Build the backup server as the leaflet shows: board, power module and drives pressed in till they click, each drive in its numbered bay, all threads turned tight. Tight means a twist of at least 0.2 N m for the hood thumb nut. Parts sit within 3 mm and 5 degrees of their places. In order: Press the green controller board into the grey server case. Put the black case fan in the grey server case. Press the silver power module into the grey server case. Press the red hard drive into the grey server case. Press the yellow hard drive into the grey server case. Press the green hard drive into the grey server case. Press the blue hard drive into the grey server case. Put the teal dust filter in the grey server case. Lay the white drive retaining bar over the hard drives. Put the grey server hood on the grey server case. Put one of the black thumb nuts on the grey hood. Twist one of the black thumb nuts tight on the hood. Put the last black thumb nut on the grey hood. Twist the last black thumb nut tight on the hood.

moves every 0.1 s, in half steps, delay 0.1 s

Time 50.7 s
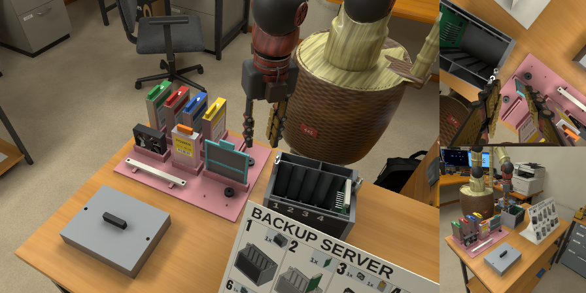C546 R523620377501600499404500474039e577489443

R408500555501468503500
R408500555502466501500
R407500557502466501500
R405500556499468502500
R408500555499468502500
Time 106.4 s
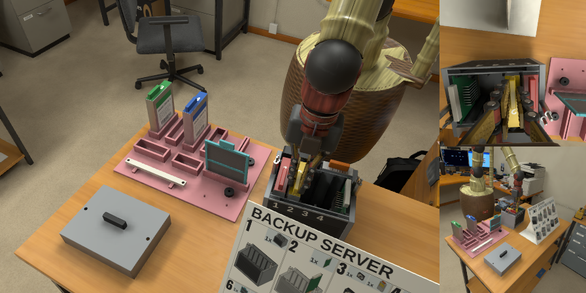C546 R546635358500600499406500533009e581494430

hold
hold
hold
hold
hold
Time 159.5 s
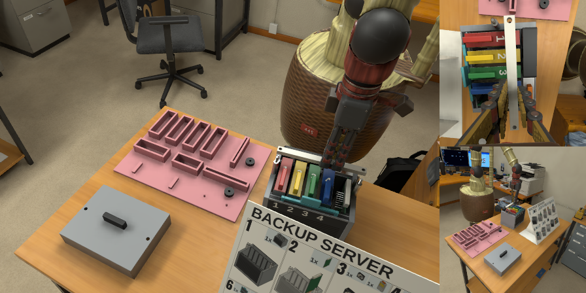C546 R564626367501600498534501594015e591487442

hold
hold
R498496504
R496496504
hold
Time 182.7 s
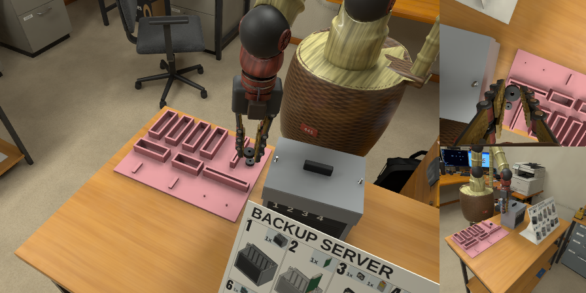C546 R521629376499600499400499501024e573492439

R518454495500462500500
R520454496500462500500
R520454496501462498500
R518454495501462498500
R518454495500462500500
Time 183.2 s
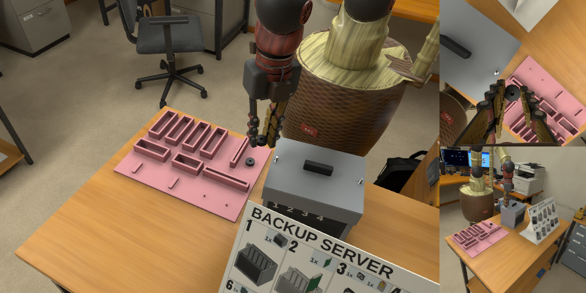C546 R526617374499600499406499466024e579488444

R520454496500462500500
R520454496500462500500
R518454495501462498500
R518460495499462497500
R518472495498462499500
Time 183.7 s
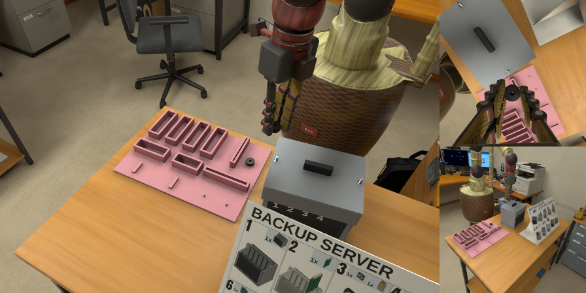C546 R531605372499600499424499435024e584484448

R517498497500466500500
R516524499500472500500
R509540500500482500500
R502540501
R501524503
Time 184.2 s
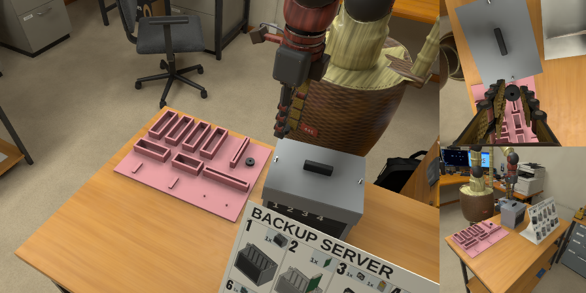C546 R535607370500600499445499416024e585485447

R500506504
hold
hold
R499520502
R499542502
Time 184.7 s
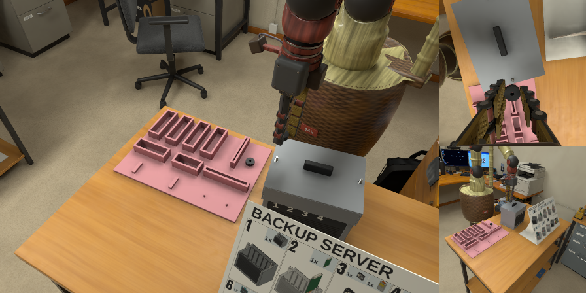C546 R535611370500600499446499416024e584485446

R499554502
R501550503
R502538505
R500522504
R500514504
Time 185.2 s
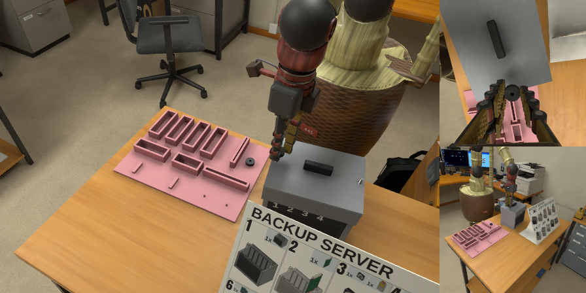C546 R535624370500600499446499416024e581489440

R500512504
R501508503
hold
hold
R500496504
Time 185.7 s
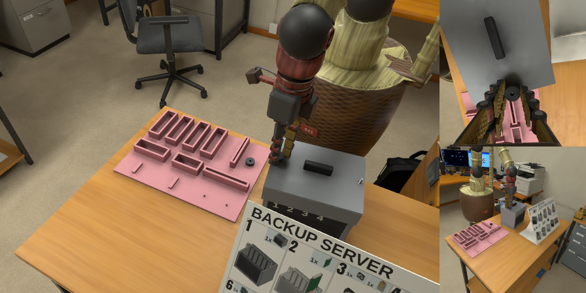C546 R535627370500600499446499416024e580490439

hold
R500500504
R501504503500504500500
R501504503498528499500
R501502503498556499500
R501502503501582498500
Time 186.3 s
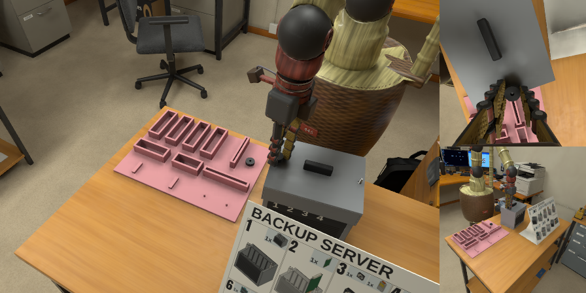C546 R535627370500600499434499425024e579491439

R501502503501598498500
R501502503500606500500
R501500503498608499500
R501500503498608499500
R501500503500608500500
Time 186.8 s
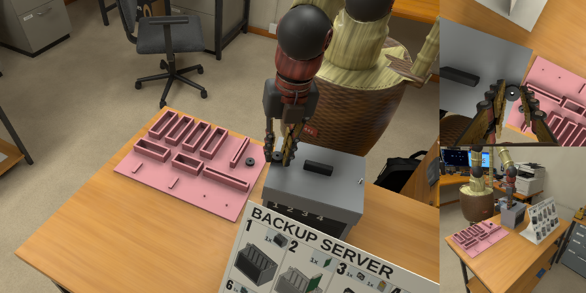C546 R535627370500600499400500507024e579491439

R501500503498608499500
R502500501498610499500
R502500501498610499500
R502500501498608499500
R502500501498608499500
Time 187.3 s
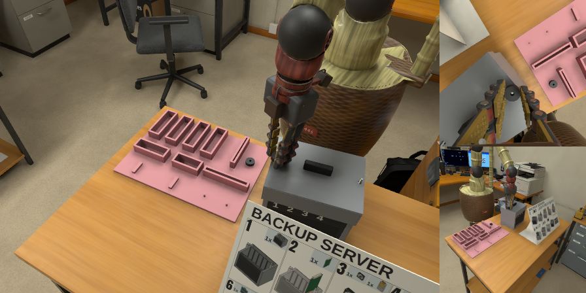C546 R535627371499600499452501588024e579491439

R502500501498608499500
R502500501498608499500
R500500500498608499500
R500500500498610499500
R500500500498610499500
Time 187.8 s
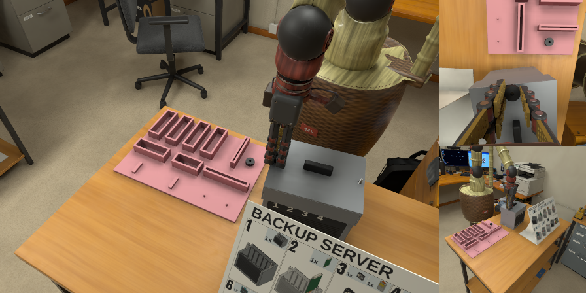C546 R535627371500600499548501588024e579491439

R500500500498608499500
R500500500498608499500
R499500502498608499500
R499500502498606499500
R499500502500592500500
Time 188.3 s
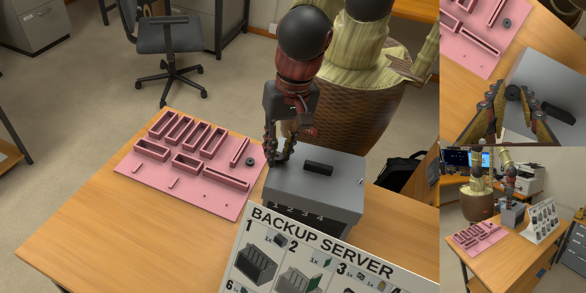C546 R535627370500600499600500507024e579491438

R499500502500572500511
R499500502499542502500
hold
hold
R499500502498500499500
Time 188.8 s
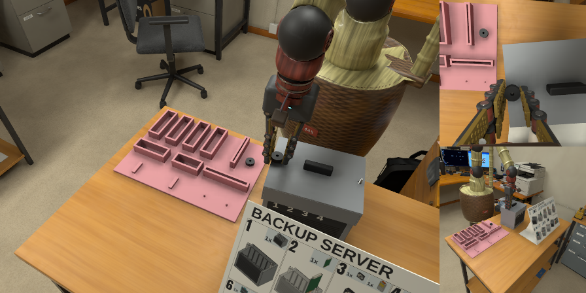C546 R535628370500600499593500464024e579491438

hold
hold
hold
hold
hold
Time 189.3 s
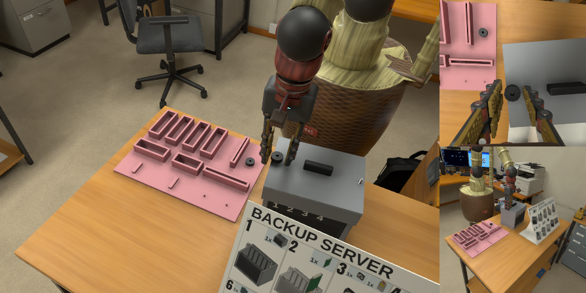C546 R535628370500600499593499464035e579491439

hold
R500496504
hold
hold
R499496502
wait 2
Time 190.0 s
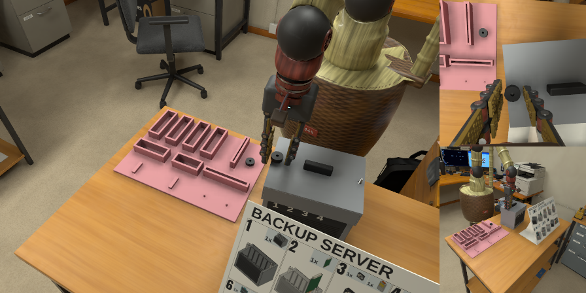C546 R535628370500600499593499464035e579491439

R501498503500466500500
R501496503500432500500
R500496504500408500500
R498496504499396502500
R498498504499390502500
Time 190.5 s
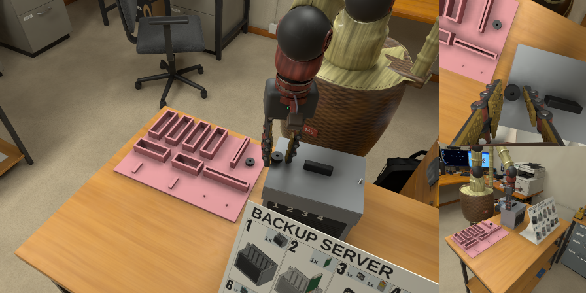C546 R535628370500600499600500506035e579491439

R501498503500388500500
R501498503500388500500
R501496503500388500500
R500496504500388500500
R501496503500390500500
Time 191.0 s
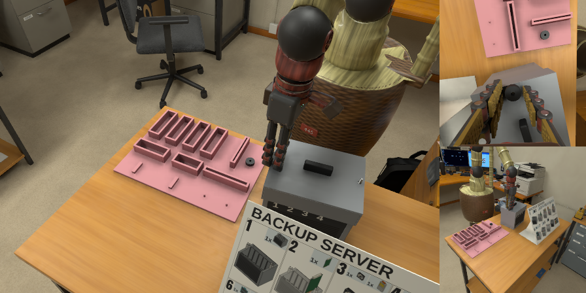C546 R535628370500600499545501589035e579491439

R499498502500390500500
R499498502500388500500
R498496504500388500500
R500496504500388500500
R500496504500388500500
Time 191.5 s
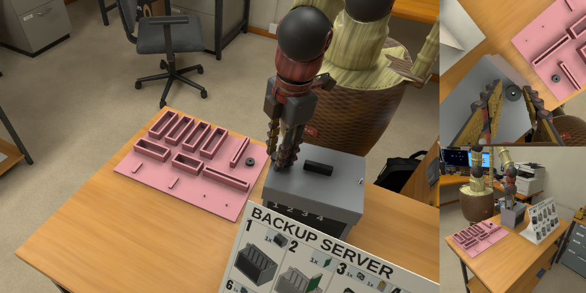C546 R535628370500600499446501584035e579491439

R501498503500390500500
R499498502499390502500
R499498502499388502500
R501496503500388500500
R501496503500388500500
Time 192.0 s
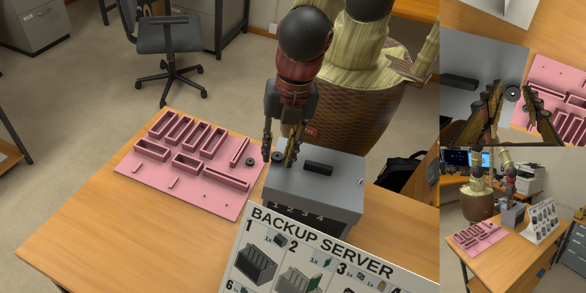C546 R535628370499600499400499496035e579491439

R498496504500388500500
R500498504500390500500
R501498503500390500500
R501496503500388500500
R499496502500388500500
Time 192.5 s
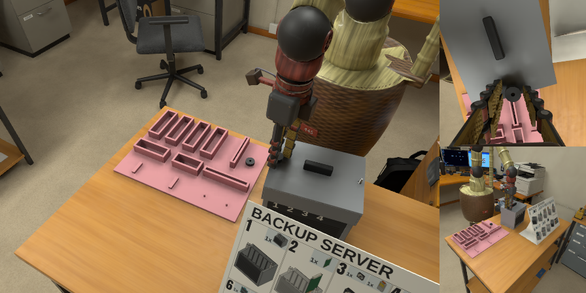C546 R535628370500600499453499412035e579491439

R499496502498392499500
R500498504498402499500
R500496504499418502500
R500496504499452502500
R501496503500484500500
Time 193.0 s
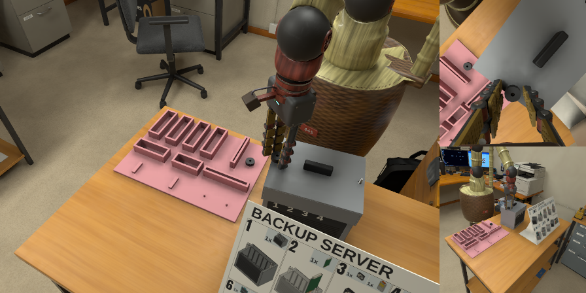C546 R535628370500600499543499410035e579491439

hold
R499498502500500500483
hold
hold
hold
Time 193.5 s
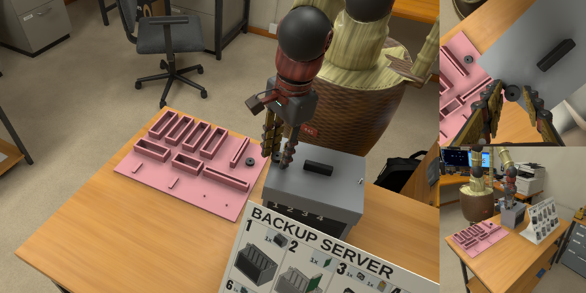C546 R535628370500600499550499414035e579491439

hold
hold
hold
hold
R498496504500500500492
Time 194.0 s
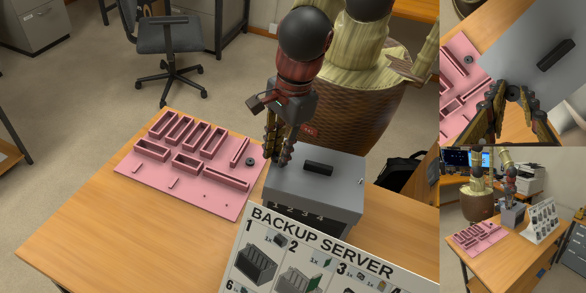C546 R535628370500600499550499413024e579491439

hold
R498496504500506500500
R498496504500534500500
R498496504500566500500
R500496504500592500500
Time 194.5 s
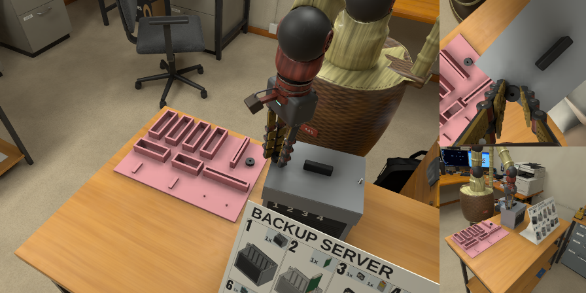C546 R535628370500600499541499409024e579491439

R500496504500606500500
R500496504500612500500
R500496504500612500500
R500496504500612500500
R500496504498614499500
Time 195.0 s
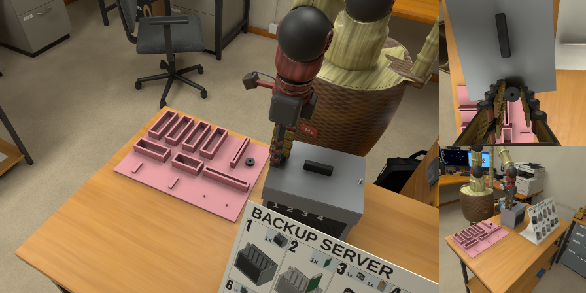C546 R535628370500600499450499414024e579491439

R500496504498614499500
R503496504500612500500
R503496504500612500500
R503496504500612500500
R503496504500612500500
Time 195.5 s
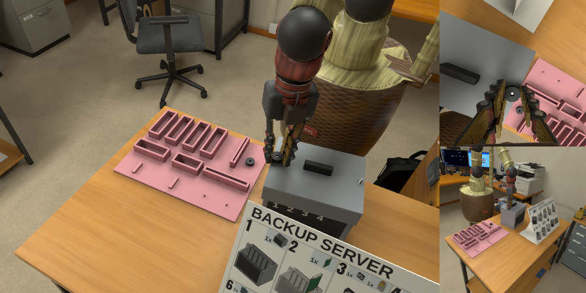C546 R535628370500600499400500501024e579491439

R503496504498612499500
R503496504498612499500
R503496504501612498500
R502496501499612497500
R502496501498612499500
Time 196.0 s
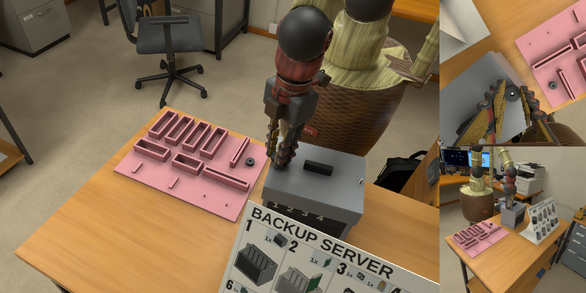C546 R535628371499600499450500587024e579491439

R502496501498610499500
R502496501498610499500
R502496501498612499500
R502494501498612499500
R502494501498612499500
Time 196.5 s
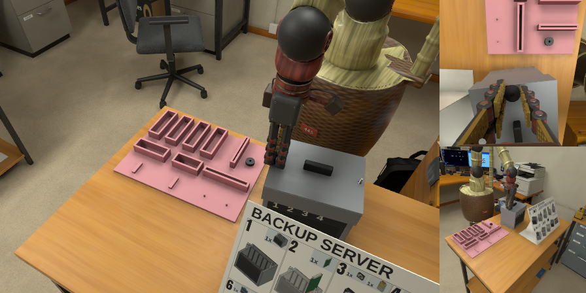C546 R535628371500600499550501587024e579491439

R500494500498612499500
R500494500498612499500
R500494500498610499500
R499494502500600500500
R499494502500582500511
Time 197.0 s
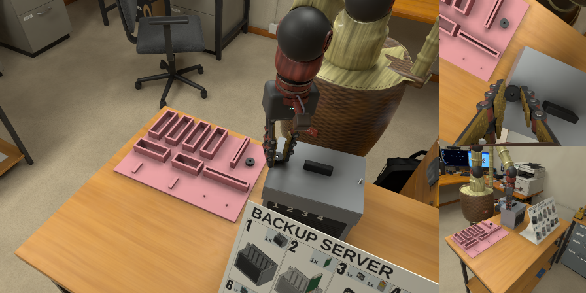C546 R535628371500600499600500501024e579491439

R499494502498548499500
R499494502497518501500
Re495498488
hold
hold
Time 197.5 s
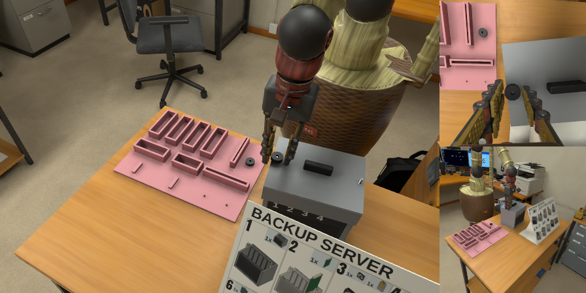C546 R535627370500600498593500462034e579490439

hold
hold
R500496504500466500500
R500498504500430500500
R501498503500406500500
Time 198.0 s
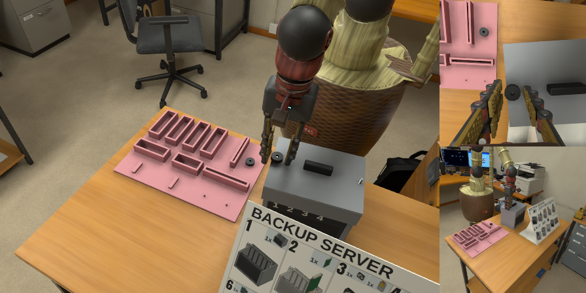C546 R535628370500600498596500471035e579490439

R501498503500394500500
R499496502500390500500
R498496504500388500500
R500496504500388500500
R501496503500388500500
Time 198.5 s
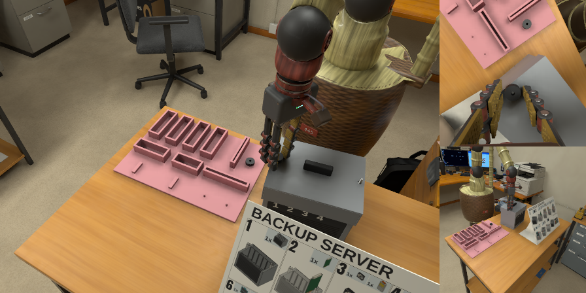C546 R535628370500600499578501563035e579490438

R501496503499388502500
R499498502499390502500
R500498504500390500500
R500498504500388500500
R499496502500388500500
